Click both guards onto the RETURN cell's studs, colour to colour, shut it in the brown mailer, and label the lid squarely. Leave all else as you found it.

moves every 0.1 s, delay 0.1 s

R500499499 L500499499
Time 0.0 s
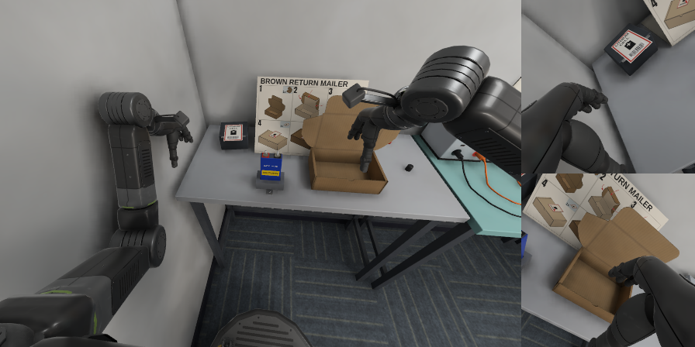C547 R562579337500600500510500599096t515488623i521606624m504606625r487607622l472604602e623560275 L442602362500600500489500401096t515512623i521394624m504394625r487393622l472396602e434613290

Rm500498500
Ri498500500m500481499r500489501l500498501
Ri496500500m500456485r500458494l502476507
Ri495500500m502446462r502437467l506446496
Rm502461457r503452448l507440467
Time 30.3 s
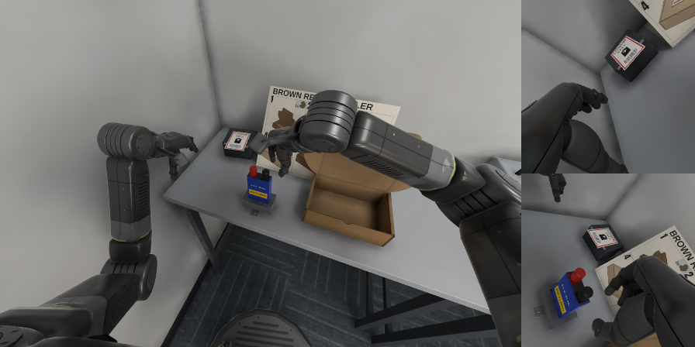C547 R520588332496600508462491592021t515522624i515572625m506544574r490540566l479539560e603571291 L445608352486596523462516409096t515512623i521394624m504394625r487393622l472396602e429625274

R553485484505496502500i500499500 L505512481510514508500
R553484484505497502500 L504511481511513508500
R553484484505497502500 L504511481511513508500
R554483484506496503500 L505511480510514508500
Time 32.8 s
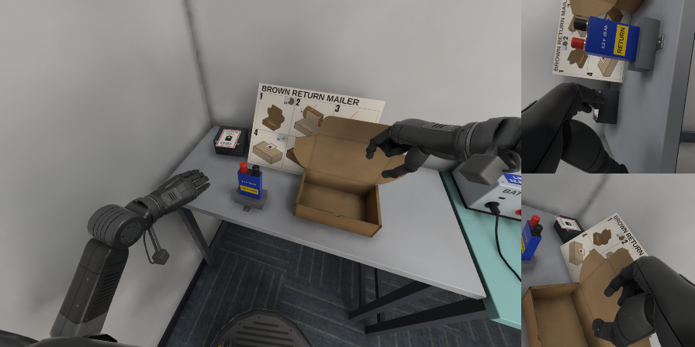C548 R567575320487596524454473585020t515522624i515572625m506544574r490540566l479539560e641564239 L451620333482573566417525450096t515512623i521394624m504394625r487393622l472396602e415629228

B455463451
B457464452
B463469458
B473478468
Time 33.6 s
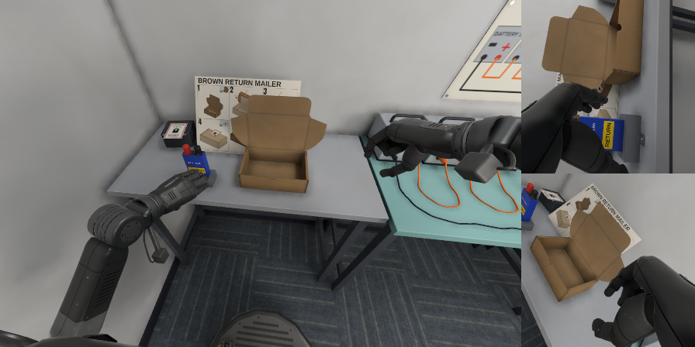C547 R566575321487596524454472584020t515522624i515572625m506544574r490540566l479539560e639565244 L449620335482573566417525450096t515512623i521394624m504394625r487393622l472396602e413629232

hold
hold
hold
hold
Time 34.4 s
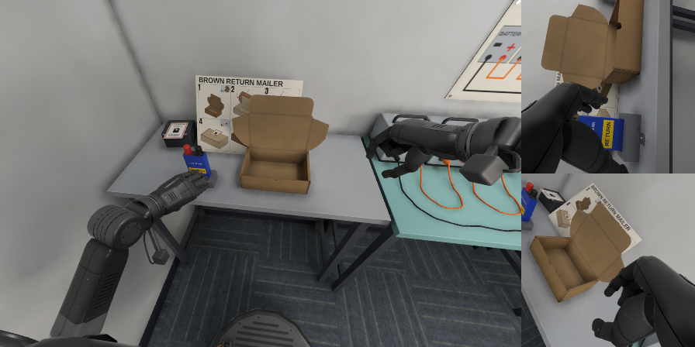C547 R566575320487596524454472584020t515522624i515572625m506544574r490540566l479539560e640564241 L450620334482573566417525450096t515512623i521394624m504394625r487393622l472396602e413629230

L503496508504502502500e490495506
L505494513506503503500e483491510
L507493516508505503500e476487513
L508491519511507504500e470482516
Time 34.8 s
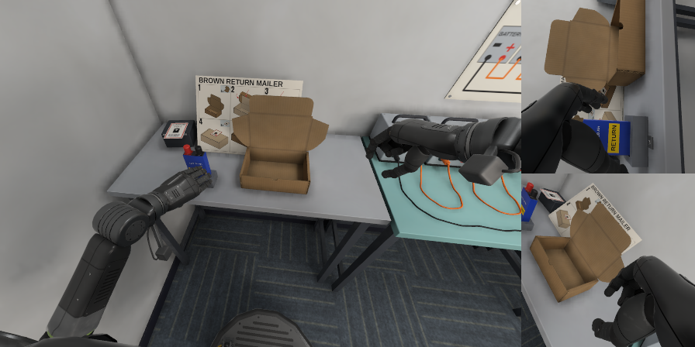C547 R566575321487596525454472584020t515522624i515572625m506544574r490540566l479539560e640564242 L452617339482567573414526455096t515512623i521394624m504394625r487393622l472396602e407626235

L509492520512508506500e466477519
L510493519513509507500e464470520
L509495517513511507500e463464520
L506499513512512508500e463460519
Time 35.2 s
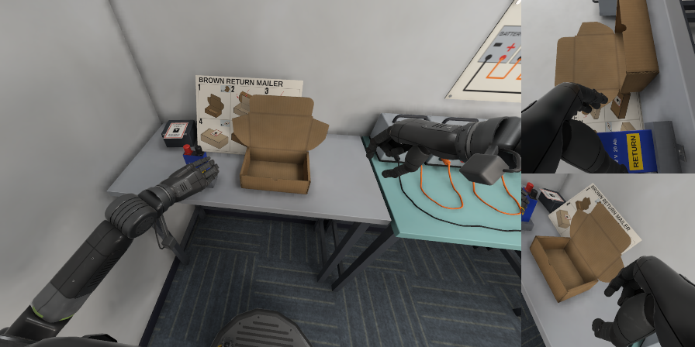C547 R566575321487596525454472584020t515522624i515572625m506544574r490540566l479539560e640564241 L456614347487551585407524471096t515512623i521394624m504394625r487393622l472396602e393614242

L501503510511513509500e463455517
L496506506509514509500e467452514
L491507502508514508500e471452510
L487509499506513508500e475452509
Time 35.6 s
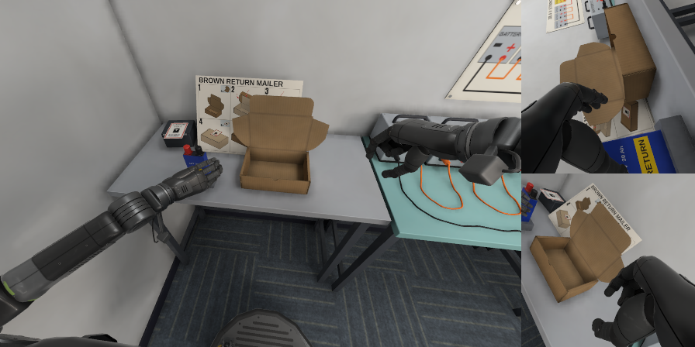C547 R566575320487596525454472584020t515522624i515572625m506544574r490540566l479539560e640564241 L456616350498537593401514493096t515512623i521394624m504394625r487393622l472396602e379596248

L484510497504511508500
L482508496502510507500
L482507494501508506500
L484505495500506505500
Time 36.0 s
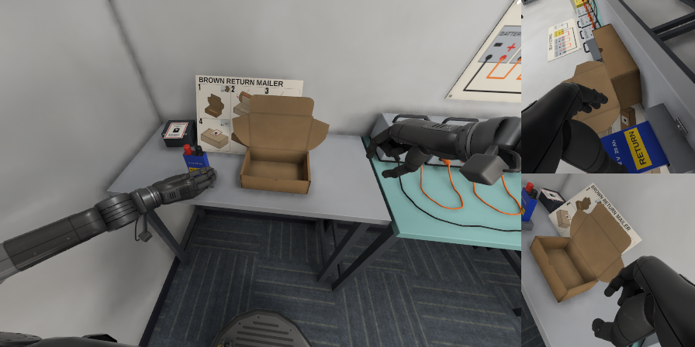C547 R566574320487596524454472584020t515522624i515572625m506544574r490540566l479539560e640564241 L449619348508534594400503507096t515512623i521394624m504394625r487393622l472396602e372579250

L489503496500504504500
hold
L499500499
hold
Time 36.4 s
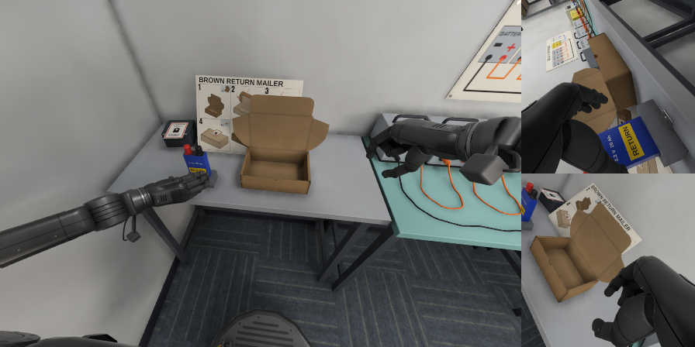C547 R566574320487596524454472584020t515522624i515572625m506544574r490540566l479539560e640564241 L446620347510534593401500511096t515512623i521394624m504394625r487393622l472396602e371574250

hold
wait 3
L501499501
hold
hold
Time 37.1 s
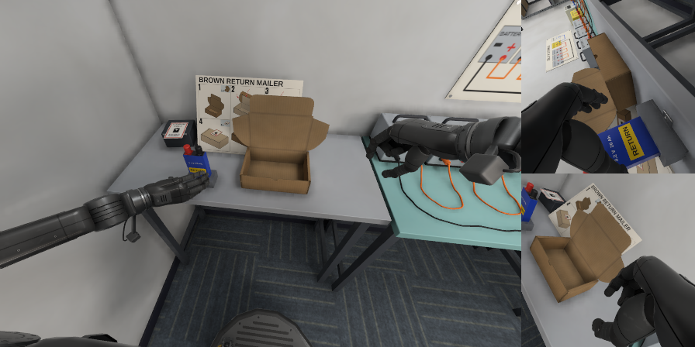C547 R566574320487596524454472584020t515522624i515572625m506544574r490540566l479539560e640564241 L446620347510534594401500511096t515512623i521394624m504394625r487393622l472396602e371574250

hold
L502502511t500496501i500505501m500505500r500505500l500503502
L503505522
L504506531t500496501i500505501m500505500r500505500l500503502
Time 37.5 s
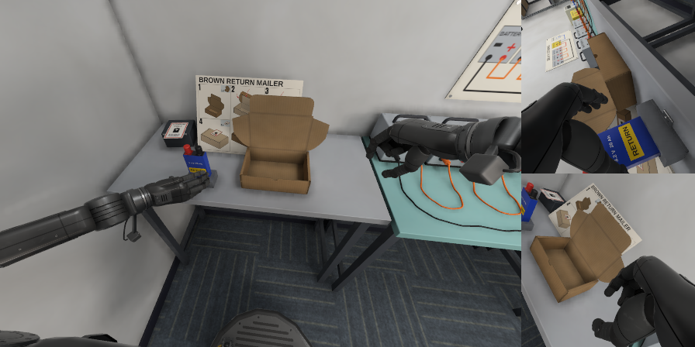C547 R566574320487596525454472584020t515522624i515572625m506544574r490540566l479539560e640564242 L447621350510534594401500511096t515510624i521398625m504397625r488396622l472397603e372575254

L504509534t500494500i500505500m500505500r500505500l500504502
L504508534499501500500t500494500i500505500m500505500r500505500
L503506525t500495500i500504500m500505500r500505500l500503501
L502503515500500500500t500495500i500504500m500505500r500505500
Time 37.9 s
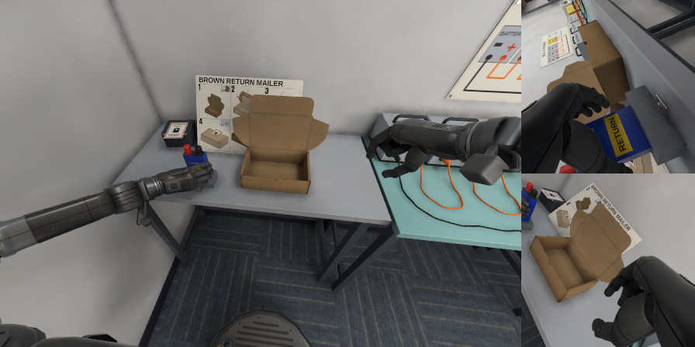C547 R566575320487596524454472584020t515522624i515572625m506544574r490540566l479539560e640564241 L448624363511535593401500512083t515502624i521405625m504403625r488403622l472402606e376576265

L501502505t500494500i500505500m500505500r500505500
Lt500495500i500504500m500505500r500505500l501504502
Lt500495500i500504500m500505500r500505500l501509503
Lt500495500i500504500m500505500r500505500l500513503
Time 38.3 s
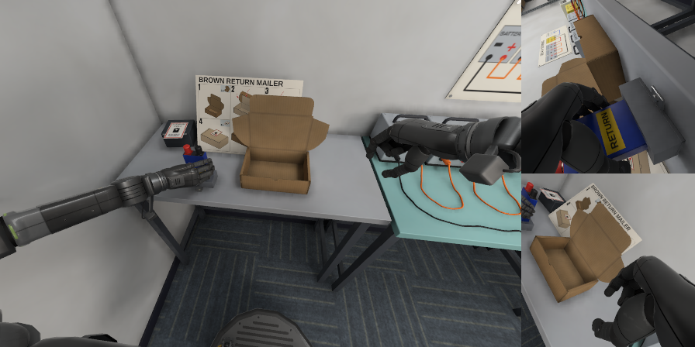C547 R566574320487596524454472584020t515522624i515572625m506544574r490540566l479539560e640564241 L448625365511534593401500511072t515496624i521410625m504409625r488409622l472405607e377577266

Lt500495500i500504500m500505500r500505500l500505502
Lt499500500i500505500m500505500r500505500
Lt500492500i500503500m500501500r500501500l500501500
Lt500479499i500507500m500503500r500501500l501502501
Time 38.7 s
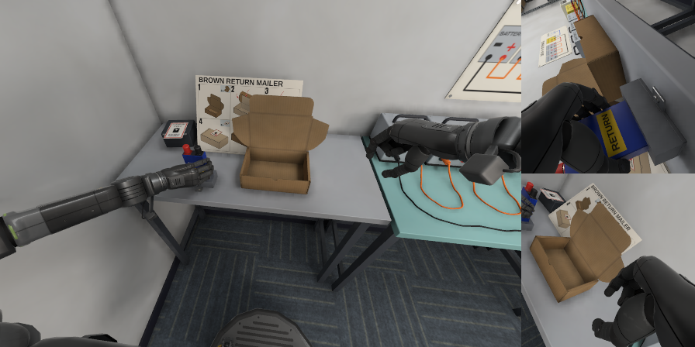C547 R566575320487596524454472584020t515522624i515572625m506544574r490540566l479539560e640564241 L448625365511534593401500511067t515496624i521414625m504414625r488414622l472411609e377577266

Lt502467496i500512499m500505499r500503500l500502501
Li500513499m500507499l500503501
Lt501469496i500516499m500509499
Ll501504501
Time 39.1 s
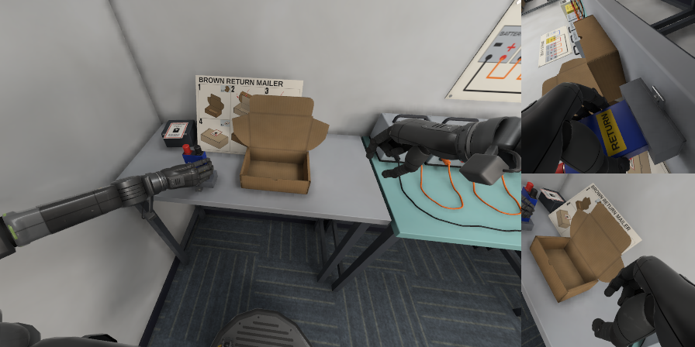C547 R566574320487596524454472584020t515522624i515572625m506544574r490540566l479539560e640564241 L448625365511534593401500511064t516493624i521413625m504413625r487413622l472410609e377577266

L500495500
L499483500t501469495
L500471501
L503464500500500499500t497469495
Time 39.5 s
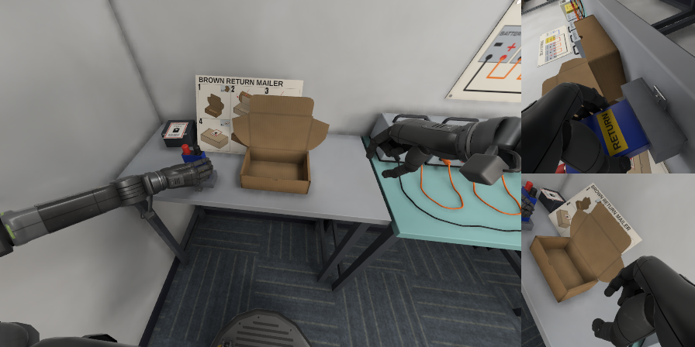C547 R566575320487596524454472584020t515522624i515572625m506544574r490540566l479539560e640564241 L448621365510535593401500511064t519493625i521413625m504414625r488414622l473412609e376573266

L508468498497498497500
L514474497493494494500
L518482497490490491500t495469495r500504500
L520486497488489490500e505495511
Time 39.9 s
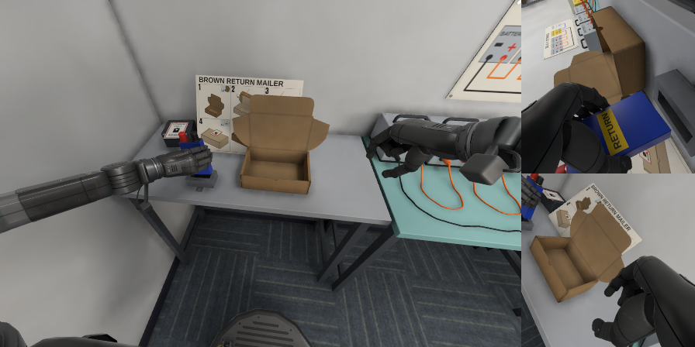C547 R566574320487596524454472584020t515522624i515572625m506544574r490540566l479539560e640564241 L452611365507540591400506505064t519493625i521413625m504414625r488414622l473412609e376567268

L521487497488489490500e506492514
L521485498488489490500e507493515
L521487497488489491500e508498515
L520486497488489491500t494469495l501501500
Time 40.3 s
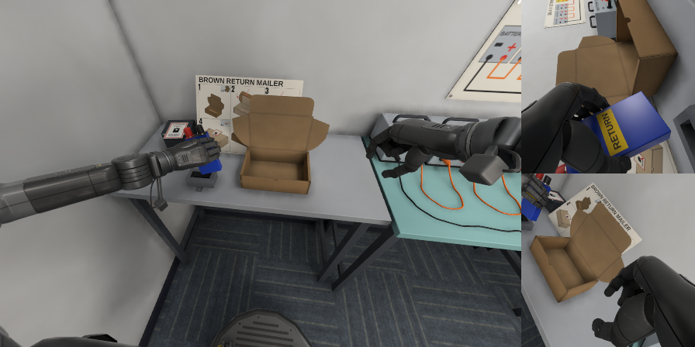C547 R566575320487596524454472584020t515522624i515572625m506544574r490540566l479539560e640564241 L460607364500556583403520487064t518493625i521413625m504414625r487414622l473412609e378564274

L521486497488490490500
L520486497488490490500
L520487497488489490500
L520487497488489490500
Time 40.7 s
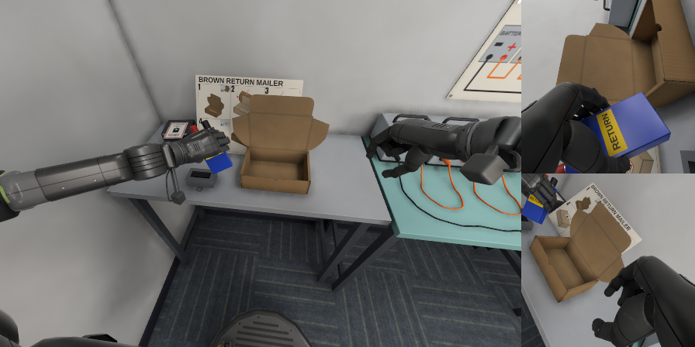C547 R566574320487596524454472584020t515522624i515572625m506544574r490540566l479539560e640564241 L468602363497570572410529468064t516493625i521414625m504414625r487414622l473412609e382564281

L520488498488489490500
L520489499488489491500
L520491500488489491500
L521494500488489490500r501504500l499503501
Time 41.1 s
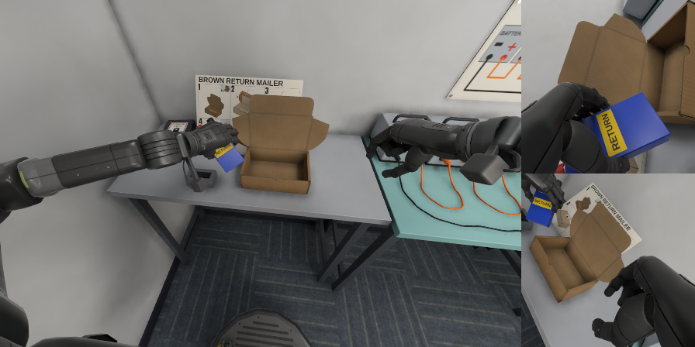C547 R566574320487596524454472584020t515522624i515572625m506544574r490540566l479539560e640564241 L476599362497582557421533448064t515493625i521414625m504414625r487414622l473412609e389565289

L522497501488489490500
L523501502488490490500
L524503504488490490500
L524505505488489491500e525505519
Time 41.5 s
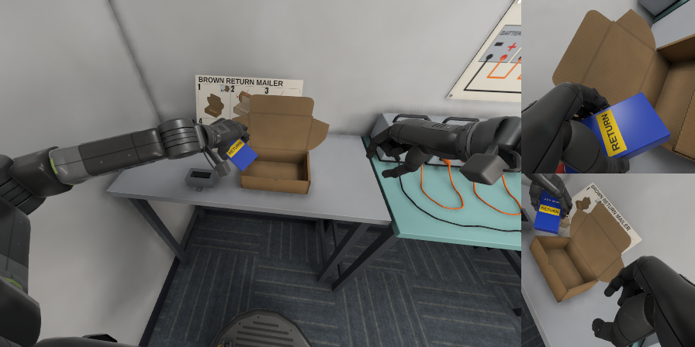C547 R566575320487596524454472584020t515522624i515572625m506544574r490540566l479539560e640564241 L486600363502591541436533431064t515493625i521414625m504414625r488414622l472412609e397567296

L524506505488489491500e526505518
L524507506489489490500e525506516
L523509505488489490500
L523508505488489490500
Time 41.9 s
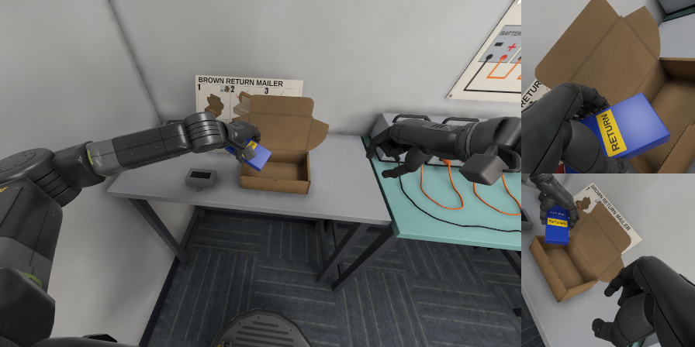C548 R566575320487596524454472585020t515522624i515572625m506544574r490540566l479539560e640564241 L496604365510596526452527417064t515493625i521414625m504414625r488414622l472412609e407570303

L523508505488489490500
L523508506488489490500
L523509506488489491500
L523508506488489490500
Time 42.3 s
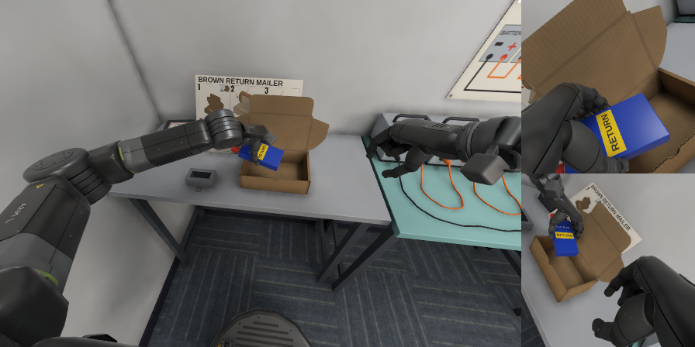C548 R566574320487596524454472584020t515522624i515572625m506544574r490540566l479539560e640564241 L506609367521597510470516406064t514493624i521414625m504414625r488414622l472412609e418574308

L523508505489489490500t499469495m501508499l501502500
L522509505488489490500
L519506504490491492500
L510502502494495495500
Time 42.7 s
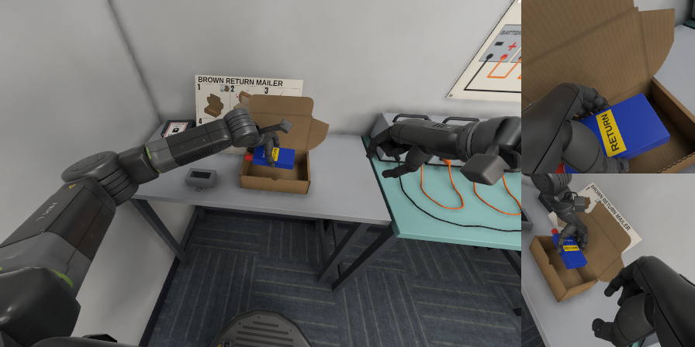C548 R566575320487596524454472584020t515522624i515572625m506544574r490540566l479539560e640564241 L517613369534594498486503401064t514493624i521414625m504413626r488413622l473412609e427578310

L502499500499498499500t500469495r500504500l499503501
L498497499
hold
Rt502501500i500502500
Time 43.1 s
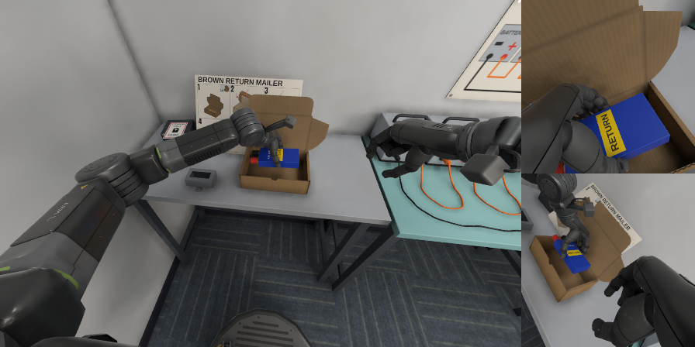C548 R566574320487596524454472584020t515522624i515572625m506544574r490540566l479539560e640564241 L519614370536593496489500401064t514493624i521414625m504413626r488413622l472413609e428579310

Rt524512499i500515500m500499510r500499504
Rt546532488i501540493m498519540r499504528l500498509
Rt548550472i506561478m497568548r495541552l494515536 Lt501469495l500502500
Rt524559459i511552473m499599519r493594533l483556541
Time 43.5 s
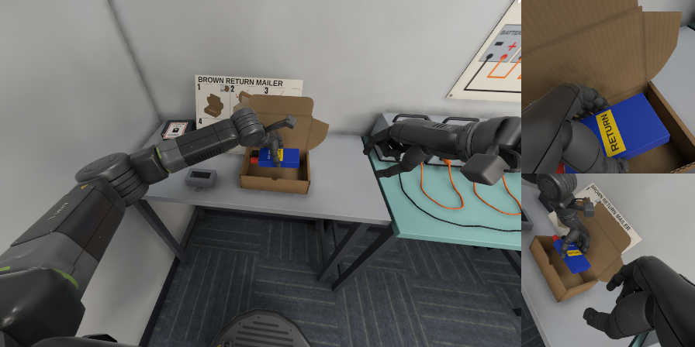C548 R566575320487596524454472584019t552543619i516602623m505552605r490540587l479537567e639564241 L519614370535593496489500401064t514493624i521414625m504413626r488413622l472413609e428579310

Rt493552461i509525483m501586484r494595499l480579514
Rt488529477i505506494r498554482l487564488
Rt493511490i502503496m500513489r500514490l497526486
Rt495505497m500504496r500507493l501508493
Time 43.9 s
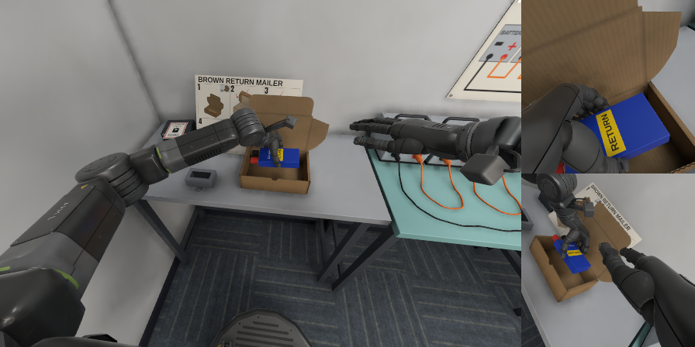C548 R566575320487596524454472584030t560601576i526640601m505651604r483639603l459617591e640564241 L519614370536593496489500401064t514493624i521414625m504413626r488413622l473413609e428579310

Rl501504495 L498502500t502469495l500503501e500499500
Rt496501501 L498514502e501504499
R494500505t498500501i500501499l500502498 L498525503e502510497
R483502522501500501500 L499531503i499516499l499501500e504514496
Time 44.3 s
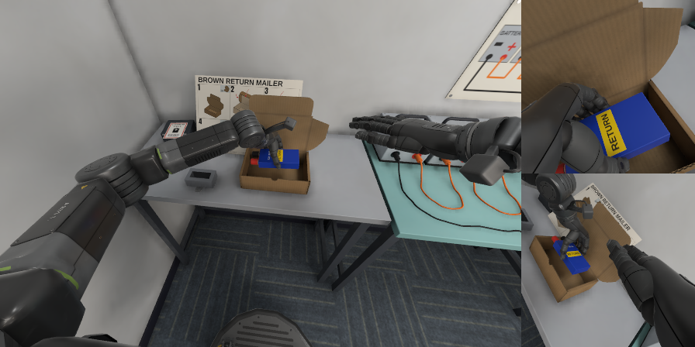C547 R566575320487596524454472584029t556604574i527643597m504654602r483645598l460622585e639564242 L518619371535593496489500401064t516493624i521414625m504413626r488413622l473414609e429581310

R472503538503500501500 L499529504500500499500e505514496
R467505545503500501500 L498531505e505514496
R467504545503500501500 L498528504i500516499l500502500e505512497
R468503543503500501500 L499519501
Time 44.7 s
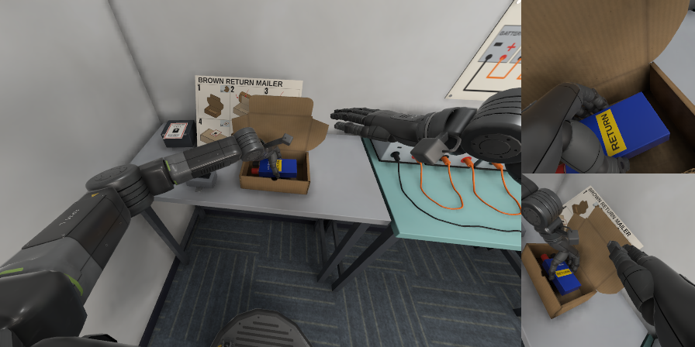C548 R555577336485595527455469584030t555604574i527644597m505654602r483645597l460623585e630571262 L518633373536593496489500401064t516493624i520414625m504413626r488413622l472413609e431587308

R469503542503500501500 L500511498t500481499i500510500m500505500r500502500l500501500
R468504543504500501500 L499504498t500497500i500502500m500501500r500501500l500499500
R468505544504500501500 Lt500501500i500499500m500499500r500499500
R468505544504500501500 Lt500501500i500498500m500498500r500498500l500501501
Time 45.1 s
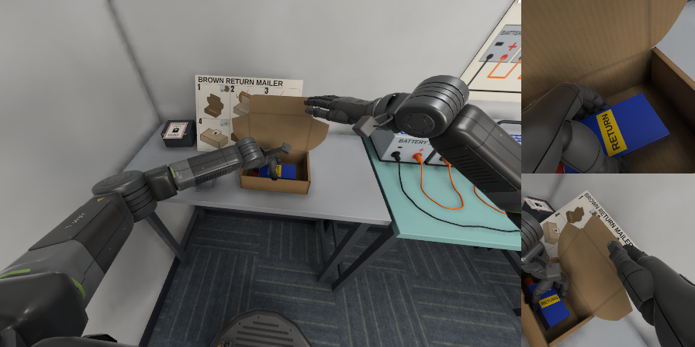C548 R542579354483594530455465582030t555604574i527644597m505654602r483645597l460623585e617575278 L519637373536593497489501401066t515494625i520413625m504413626r488413622l472413609e431588307

R469505544503500501500 Lt500501500i500498500m500498500r500497500l500498500
R471506541503500501500 Lt500502500i500498500m500497500r500496500l500499500
R477508533503500501500 L499492498t500507500i500493500m500493500r500491500l500495499
R486511519 L499470496t500508500i500492500m500492500r499487500l500492497
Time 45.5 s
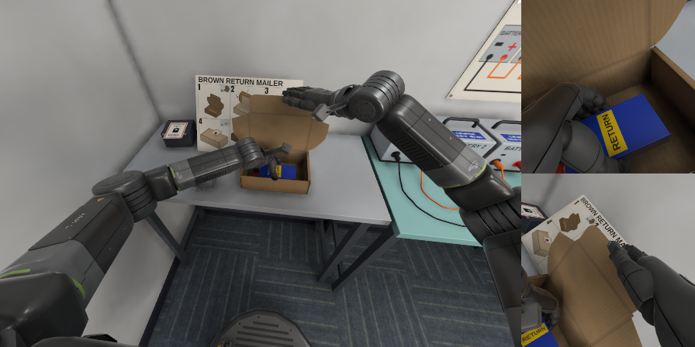C548 R530581372482593533455462581030t555604574i527644597m505654602r483645597l460623585e603577289 L519637373536593496489500401072t515497624i520410625m504410626r488411622l473411609e431588307

R495513504 L499450495t500505500i500495500m500496500r499492500l500492497
R499511492 L498441494r500499500l500496498e492472508
R499508484 L494448494499498499500t500499500r500503500
R499507481 L489461497498495494500i501500500
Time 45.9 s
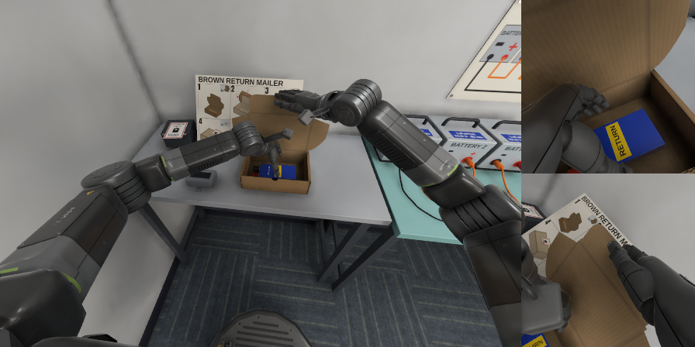C548 R527586373481592534455461581030t555604574i527644597m505654601r483645597l460623585e603580288 L518618371536593497490501401085t515504624i520403626m504404626r487401622l473403606e428579309

R498509480m500499501e510506491 L485476500496492489500
R497512480 L481483502495490485500
R498516482m499497504 L480486503495489484500l500501501
R498521484498500500500m499496505 L479487503495488485500
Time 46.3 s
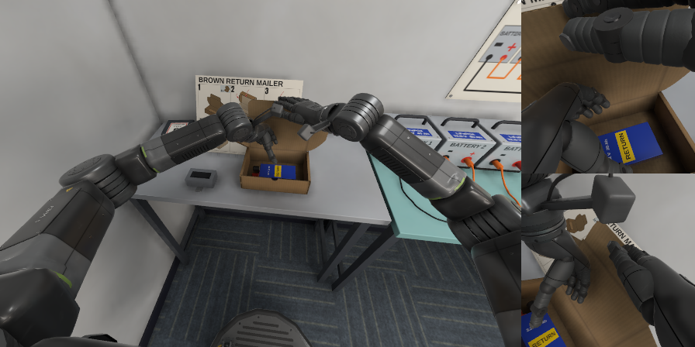C547 R526589366481591537456459580031t555604574i527644596m505656598r483646596l460624583e607583285 L512608372552586497502496400084t515503624i521403626m504404626r487403622l472402606e419580307

R499526487i500499501r500498503 L480488503495488485500
R500531490m499493508l500497504 L479488504495489485500m500500499
R500536495m499494508r500496505 L479489504495489485500
R501541502i500497503m499493509r500494507l500495507 L479489505494488485500l500499500e481504488
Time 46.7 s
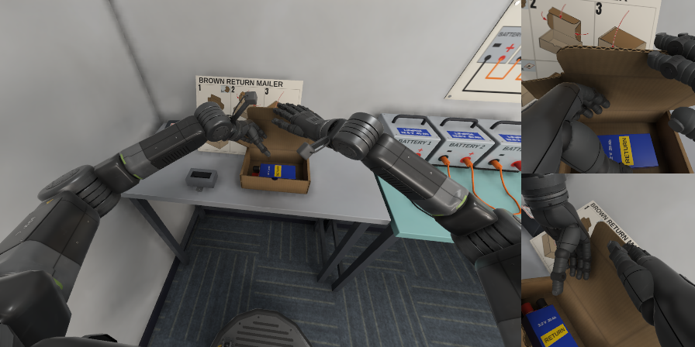C547 R526594361480589541456454577032t555604574i527645595m505658596r482649592l460626581e609589282 L504602374569572502516487402083t515503624i521403626m504404625r487403622l472403606e411583303

R501536508i500499501m499492509r499495506l500494506 L480490505494488484500e482503488
R501527509m499492508r500496505l500496504 L480488504495489484500
R501521506l500497503 L480488501496489485500
R501513503l500502498 L480487500495488485500
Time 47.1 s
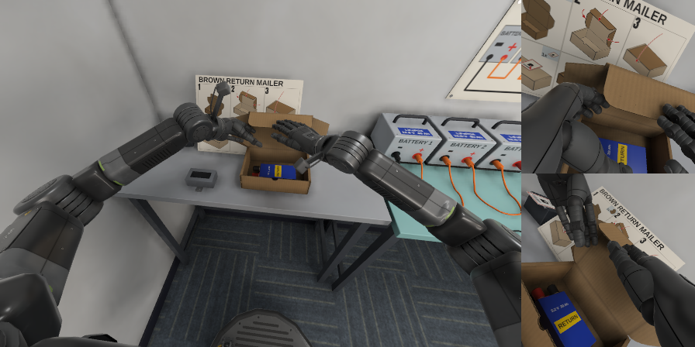C548 R526607362481591537456458579029t555604574i527643597m504652603r482645597l460620588e607592279 L496597375583556510528475407083t515503624i521403626m504404625r487403622l473404606e404585296

Rr500497503l500503497 L480488501495488485500
L481488502495489485500
Rm500498503 L481488502495489485500
Rr500496504 L481488501495488485500
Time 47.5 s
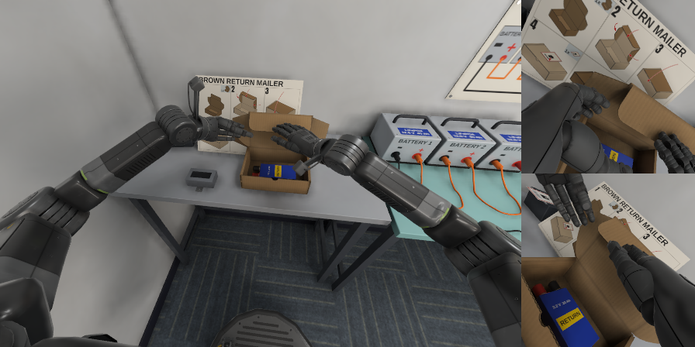C547 R526608363481591536456459580028t555604574i527643597m504651604r482645597l460623586e607593279 L488591376590538521536461415083t515503624i521403626m504404625r487403622l473404607e399587291

L484490501496490487500
Rm500498502 L491493500
hold
L501499500500500500500
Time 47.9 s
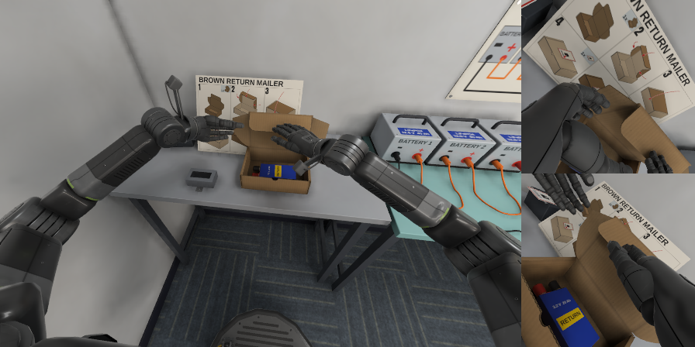C547 R526608363481591536456459580028t555604574i527643597m504651605r482644598l460623586e607593279 L483588377592526530539452421083t515503624i521403626m504404625r487403622l473404607e397588288

Rm500499500
Rm500500499 L501499499t502499500i500499499m500499500
Lt526484501i501488496m500493500r500498500
Rm500499502 Lt551457491i502474489m500480499r499486497l498495498
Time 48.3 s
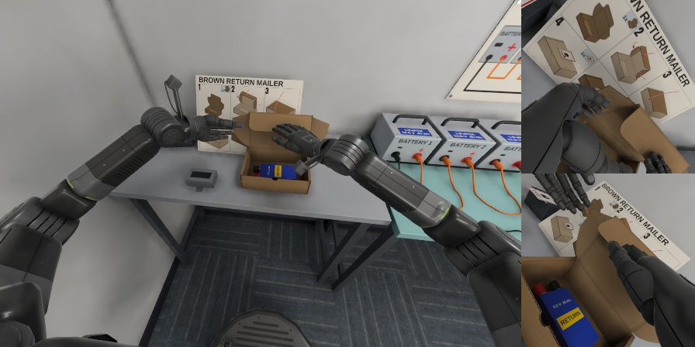C547 R526608363481591536456459580028t555604574i527643597m504652603r483645597l460623586e607593279 L483588377592526530539452421083t518501625i521402625m504403625r487403622l473404607e397588288

Lt553432472i504465481m500459489r498476493l494490494
Rm500499501r499497504 Lt523421456i504470480m500455480r496461480l490479485
Rm500501499 Lt488435459m501472484r496468481l490479482
Li501492493m501489491r498482486
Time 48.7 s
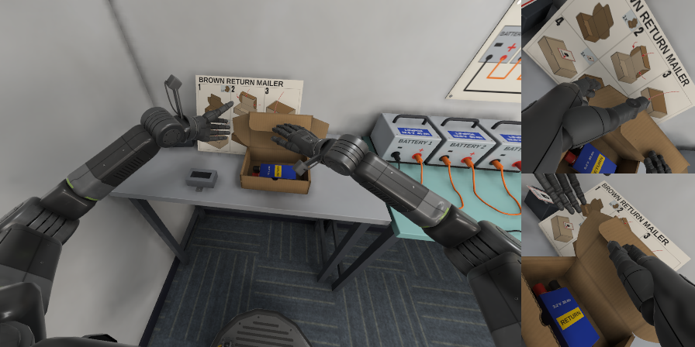C547 R526608363481591536456459580029t555604574i527643597m504652604r482645597l460623586e607593279 L483588377592526530539452421046t577421589i526363604m504355611r484367608l466389598e397588288

Rm500501499 Lt486486492i501495494m500494494r499493493l497493493
Rr500497503 Lt494496498l498496496
R502499491r500496504 Lt497499500i500500499
R506494471r500497504 Lt498499499i500501500m500499499r500497497l500500499
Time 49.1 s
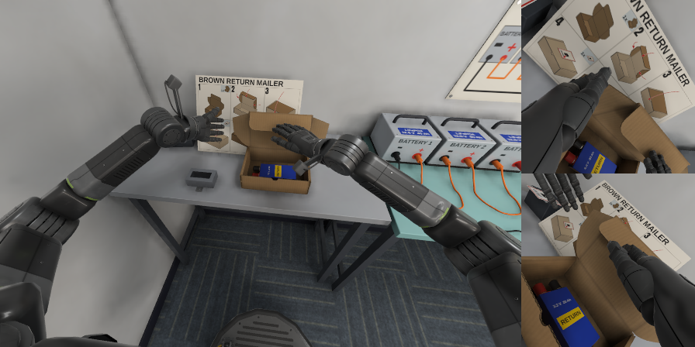C547 R526608363481591536456459580029t555604574i527643597m504653602r482646597l460623586e607593279 L483588377592526530539452421029t557397575i526359600m504347603r483356599l461380588e397588288

R511490459498501501500r500496504 Li500501500
R513488464497503504500r499497503 Lt499499499i500496495r500498497l500501500
R513488479495505507500r499496504 Lt501500500r500500499l499496495
R512489496494508511500r500502498e508496493 Lr500501501
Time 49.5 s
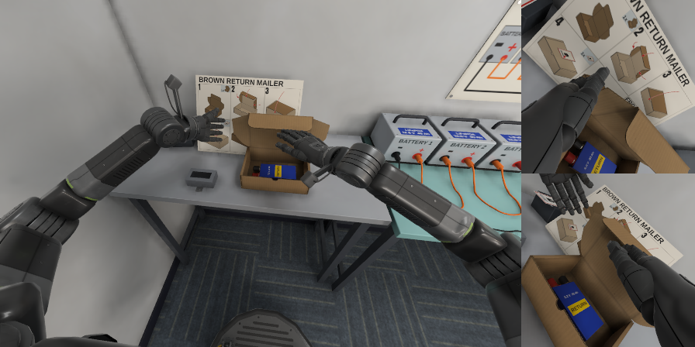C547 R530605350478591534459460582029t555604574i527643597m504653602r482642601l460623586e615593272 L483588377592526530539452421027t555396574i526361602m504346602r483354596l461382591e397588288

R512490507493509514500r501503497e505498496 Lt499500500
R512491512493510515500 Lt499500500i501497496
R512491512493510515500r500501498
R512489512493510515500
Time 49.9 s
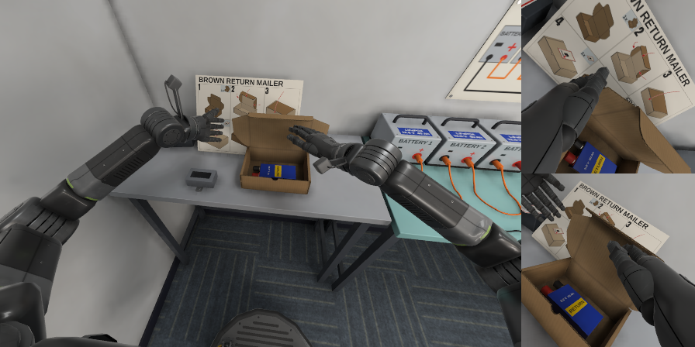C548 R534601352465589529478462590029t555604574i527643597m504653602r483644598l460623586e616593270 L483588377592526530539452421028t555396574i526359601m504346602r483355597l461380589e397588288

R512490512493510515500
R512491512493510515500 L500499499
R512492512493510515500
R512491513493511515500
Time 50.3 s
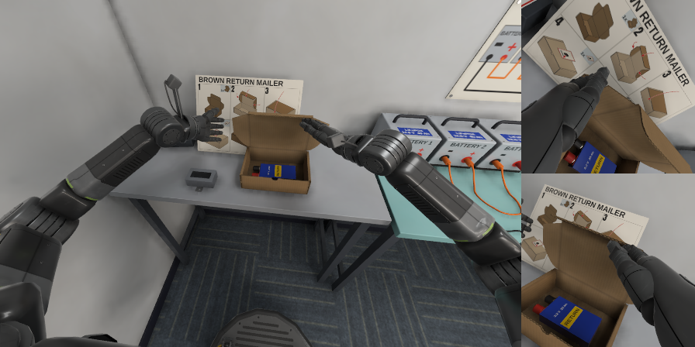C548 R539597358450583526499470595029t555604574i527643597m504653602r482644597l460623586e615594270 L483588377592526530539452421028t556396574i527359601m504346602r483355598l461380588e397588288

R512490513493511514500
R511490512493510514500
R512491512494510515500i500501499
R512492511494510515500
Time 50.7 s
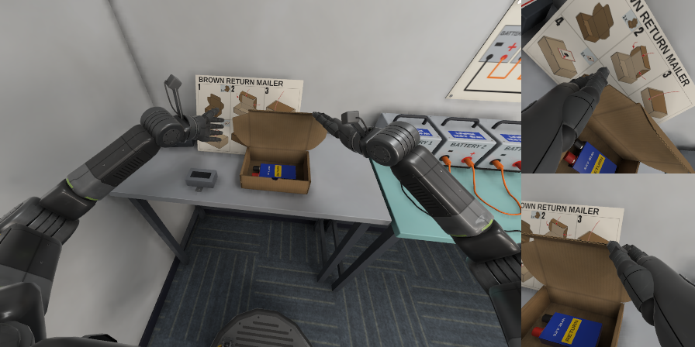C548 R543593363438574526519482597029t555604574i527643597m504653602r482644597l460623586e614596270 L483588377592526530539452421028t556396574i527359601m504346602r483355598l461379588e397588288

R511492511493510515500 Li500501500
R510492512493510514500 Li500497496
R510493512493510514500
R510493513493511515500
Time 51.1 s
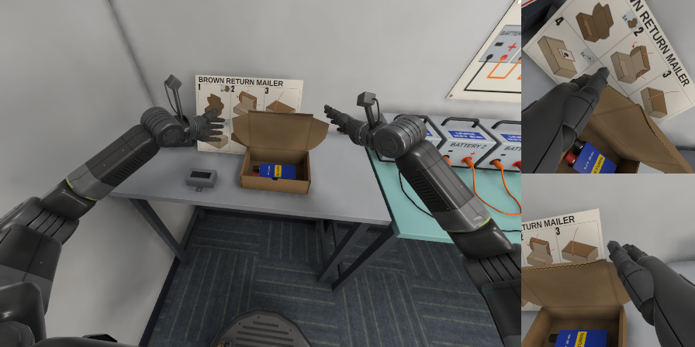C548 R547590369427562529535498594029t555604574i527644597m504653602r482644597l460623586e611597272 L483588377592526530539452421028t556396574i526361602m504346602r483355598l461379588e397588288

R508495513493511515500 L501499503
R507496515493510515500 L504500513
R506498517493510515500e491501508 L507501523
R505499520494510515500 L507502527i500501500
